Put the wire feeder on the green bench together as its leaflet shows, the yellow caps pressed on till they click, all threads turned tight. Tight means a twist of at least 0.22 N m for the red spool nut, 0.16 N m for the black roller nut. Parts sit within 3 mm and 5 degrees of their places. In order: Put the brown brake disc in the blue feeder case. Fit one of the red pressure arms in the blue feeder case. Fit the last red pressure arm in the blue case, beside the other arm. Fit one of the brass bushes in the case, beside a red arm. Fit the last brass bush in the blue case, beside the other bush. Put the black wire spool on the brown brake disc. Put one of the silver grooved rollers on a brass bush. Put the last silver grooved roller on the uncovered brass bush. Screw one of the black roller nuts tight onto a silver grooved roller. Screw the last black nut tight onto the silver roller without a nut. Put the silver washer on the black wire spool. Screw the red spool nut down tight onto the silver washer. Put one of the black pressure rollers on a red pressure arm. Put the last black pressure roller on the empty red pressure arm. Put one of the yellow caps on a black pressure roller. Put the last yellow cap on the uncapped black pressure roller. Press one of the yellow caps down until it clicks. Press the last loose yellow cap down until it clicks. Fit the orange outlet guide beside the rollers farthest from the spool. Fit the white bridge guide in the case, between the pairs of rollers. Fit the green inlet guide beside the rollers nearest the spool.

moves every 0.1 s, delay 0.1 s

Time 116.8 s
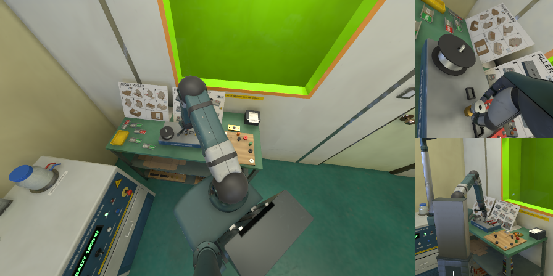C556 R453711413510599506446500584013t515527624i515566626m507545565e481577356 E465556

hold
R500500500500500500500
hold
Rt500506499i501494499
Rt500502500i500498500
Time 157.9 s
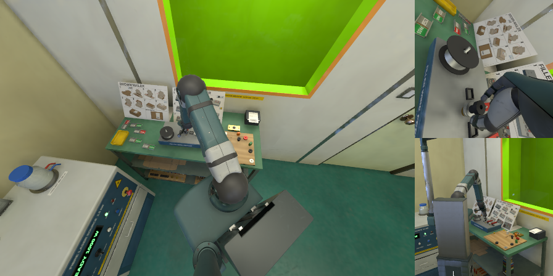C556 R453708413515598512437500578020t515522624i515572625m506544574e481574354 E465556

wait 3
Rt500505500i500496500
hold
Ri500496500
R500500500500502501500t500504500i500495500
R501499501496510506500t500504500
R502499502493518511500t500504500i500495500
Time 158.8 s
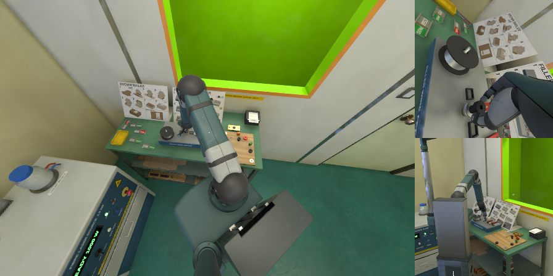C556 R453708413515598511438500578013t515527624i515567625m506544574e481574355 E465556

R503499502492523514500t501507498i501492498
R503500502493524515500t503522492i504478492m500500498
R503500501494524516500t506536484i507465483m500500497
R504500500495524516500t508539481i507463480m500500497
R504500500497524517500t510540481i506462480m500500497
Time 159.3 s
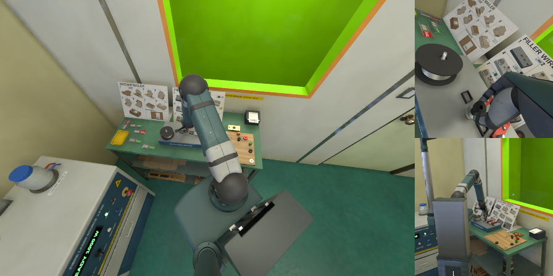C556 R453707413492600498471500596009t511530624i517564625m506544572e483575355 E465556

R506500500498522517500t513539481m500500497
R505500500499515511500t516538481m500500497
Rt518538482m500500497
hold
Rt520537482m500500497
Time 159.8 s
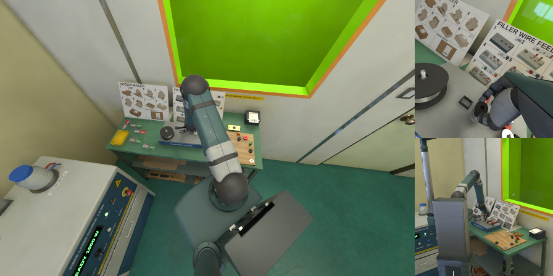C556 R453707413470595500500500600006t504532622i518564625m506544567e484576356 E465556

R504500501500501501500
R506500500500504503500t522538481m500500497
R507501500501507505500
R509501500501508507500
R510501500501509507500t523537481i505462479m500501499
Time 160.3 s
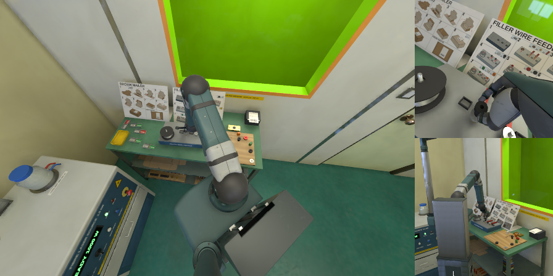C556 R453707413465594502505500600006t505533622i518564626m506544564e484576357 E465556

R509501500
R507500500500503502500t523537481i506460478
Rt517535482i508463480
Rt505532483i507466481
R493499502t502522490i505476488
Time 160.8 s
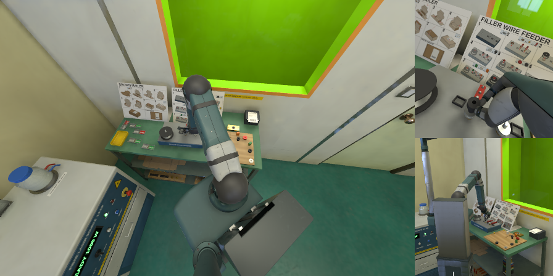C556 R456708413460592505513501599000t516540621i516557623m506545563e484577358 E465556

R496499501t501507497i501492497
R499499499501500500500t502489504i499503501
R501496497t502482506i500506501
R501494497500500499500t502481506i499507501
R500488500t504474505i500515501m500499505
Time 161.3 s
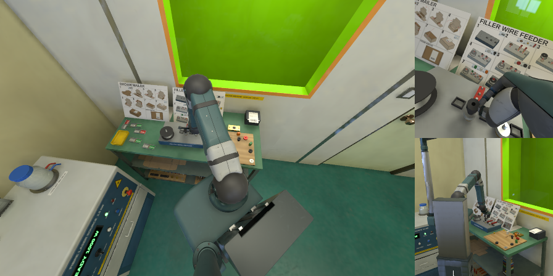C556 R458707413460591506514500599000t513541620i516560624m506545563e486576358 E465556

R499484501t502478503i499514501m500499504
R500486501t500488502i500508501m500499507
Rt499497501m500500506
Ri500499500m500500506
Rm500500504
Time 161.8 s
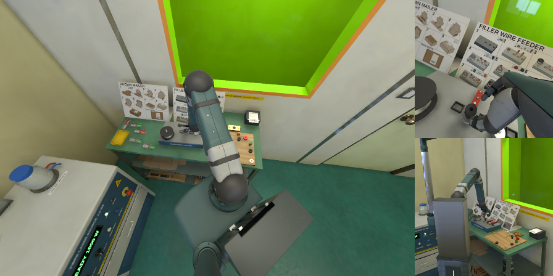C556 R458701413461592506514500599024t516519624i515573625m506544571e487571355 E465556

R502501500
R515502498500502499500
R531503495500505499500
R547505494500507498500
R557506493500509497500
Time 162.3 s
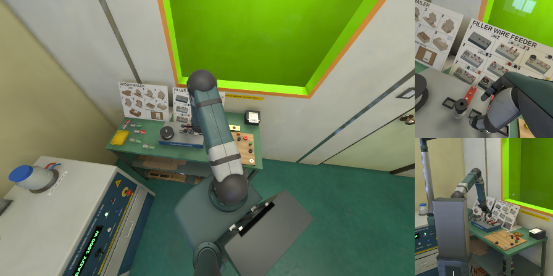C556 R469703412462592508520500598023t515520624i515573625m506543574e493571356 E465556

R562507492499510497500
R563507492499511497500
R564507493499511497500
R564507493499511497500
R565507492499511497500
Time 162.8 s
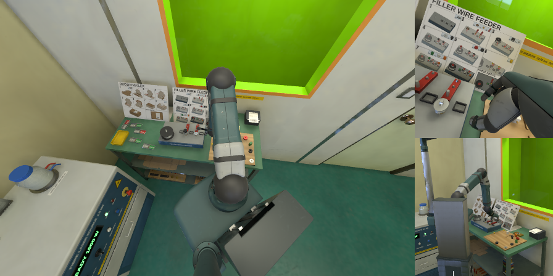C556 R500706408469594513537500593023t515520624i515573625m506543574e510571359 E465556

R564507492499511497500
R565507492498512497500
R565507493498512497500
R565507493498512497500
R564507492498511497500
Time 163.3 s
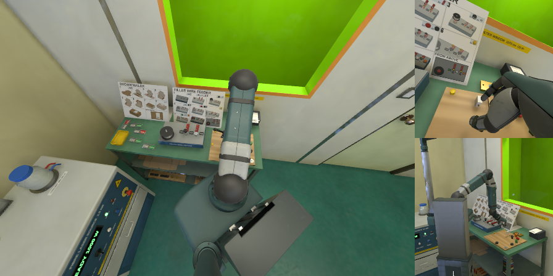C556 R532710404476596516556500583023t515520624i515573625m506543574e529573359 E465556

R556506493498510497500
R545504494499508498500
R527502496
hold
R503500499
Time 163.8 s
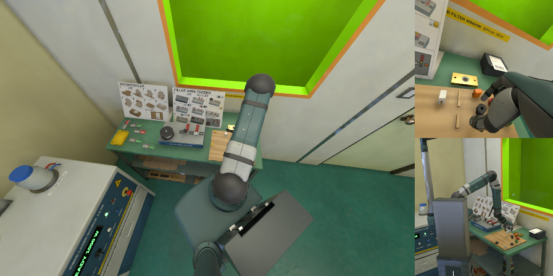C556 R550712401480597517565500576023t515520624i515573625m506543574e540575356 E465556

R501500500500500500500
R502500500
R506499502500501500500
R512499505500502500500
R517507509500503500500
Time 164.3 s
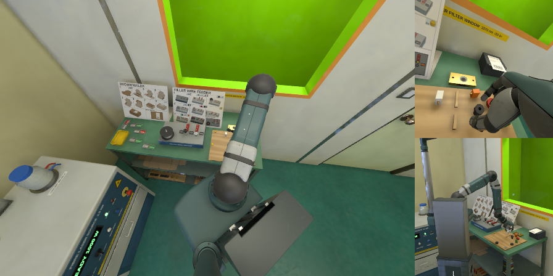C556 R553712402481597517566500575023t515520624i515573625m506543574e541575356 E465556

R518518510500503500500
R513525507
R507525504
R503522501
R501519500
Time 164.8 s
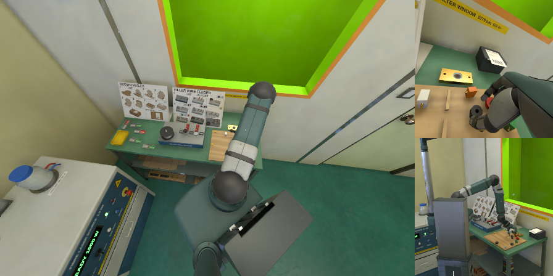C556 R558722405481597517568500574023t515520624i515573625m506543574e545584359 E465556

R501512499
hold
hold
hold
hold
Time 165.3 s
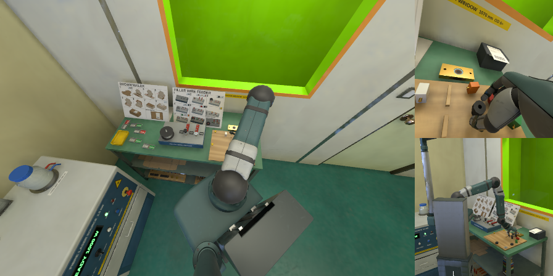C556 R558726405481597517568500573023t515520624i515573625m506543574e545589360 E465556

Rt500505500i500496500
R500500500
Rt500505500i500496500
Rt500504500i500496500
Rt500504500i500496500
Rt500504500i500496500
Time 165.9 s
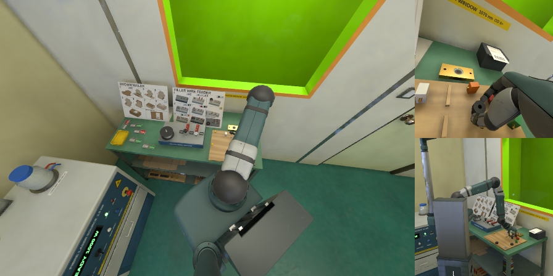C556 R558726405481597517568500573015t516526624i515568625m506543574e545589360 E465556

Rt500504500i500496500
Rt500501500i500499500
Rt500505499i500495499m500500498
Rt500506498i501494498m500500497
R500498500t500508498i501492498m500500497
R500488500m500500497
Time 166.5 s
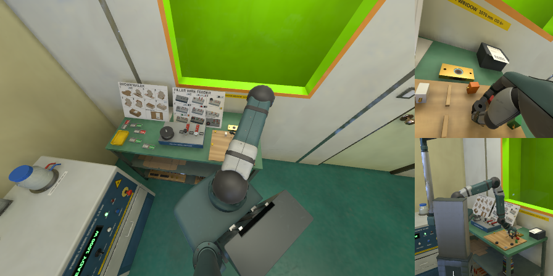C556 R558725405481597517568500573011t515528624i516565625m507544571e545588360 E465556

R497477500m500500497
R484471501500497500500m500500497
R468472502500493500500m500500497
R453478504500490500500
R444483505500488500500m500500497
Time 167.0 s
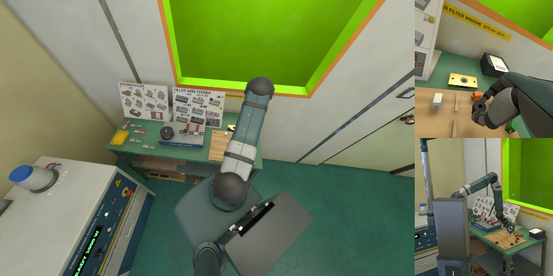C556 R547713406480597516562500579011t515528624i516565625m507544567e538576358 E465556

R439486505500486500500
R438486504499486500500
R437486505500486501500
R437486505500486501500
R437487504500486501500
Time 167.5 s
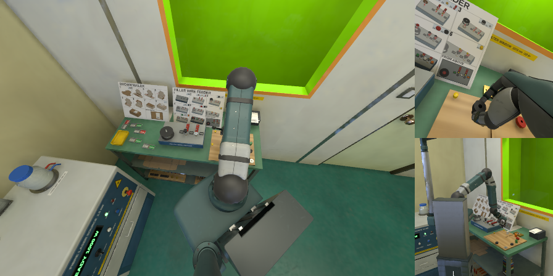C556 R520706408477597511543500590011t515528624i516565625m507544565e523571358 E465556

R437486504500486500500
R436486504500486500500
R436486505500486500500
R437486504500487501500
R440489504500488501500
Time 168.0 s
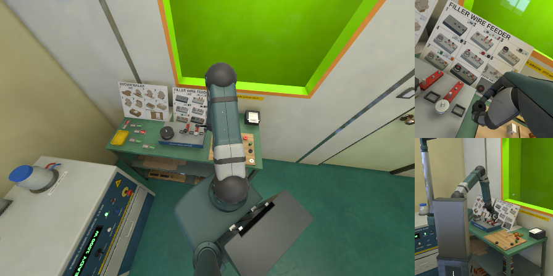C556 R489700410475597505519500598011t515528624i516565625m507544565e505565355 E465556

R456502502500491500500
R475516501500495500500
R490516500
hold
hold
